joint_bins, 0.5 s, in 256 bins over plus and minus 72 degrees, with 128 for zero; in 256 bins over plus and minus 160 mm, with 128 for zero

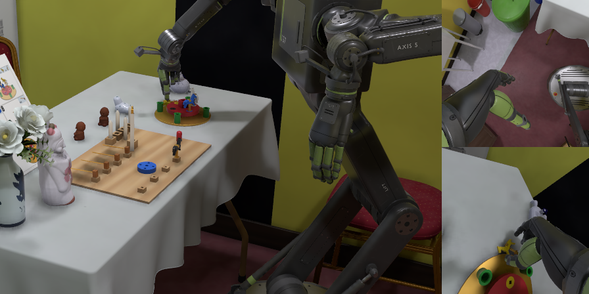R joints 77 84 -122 88 -126 59 -62, 295 -621 778, -7 11 -99, -5 -99 -10, 33, tips 15 14 124, 15 80 125, 6 43 74, -10 40 66, -21 39 59. L joints 65 132 -69 136 101 -77 41, 140 429 1030, -47 -32 -83, -68 -47 56, 96, tips 15 12 123, 21 -106 124, 4 -106 125, -13 -107 122, -28 -104 102. Torso joints 451. Base. Camera 721 1685 1635, -24 -88 -41, -97 24 6

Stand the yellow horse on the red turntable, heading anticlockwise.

125 124 127 124 129 125 131 87 128 128 128 128 128 128 128 128 128 128 128 128 128 128 128 128 128 128 128 128 128 128 255 128 128 128 128 128 128 128 128 128 128 128 128 128 128 128 128 128 128 128
